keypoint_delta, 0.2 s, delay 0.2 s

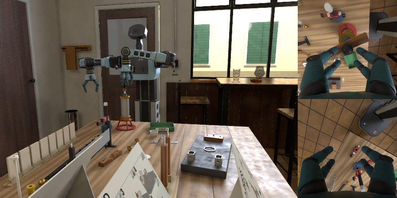R -464 263 1827, 0 100 0, 96 0 28, 66, tips 19 -41 131, 19 41 131, -19 41 131, -19 -41 131. L -157 187 1618, 0 100 0, 35 0 94, 40, tips 18 28 131, 19 -29 131, -19 -24 130, -19 24 130. Base. Camera 514, 0 18 98, 100 1 0

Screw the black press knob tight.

R500500500496500499505500501i500500500m500500500r500500500 L496500520441501483560501515t500500500i500501500m500497501r500503501 B500500500
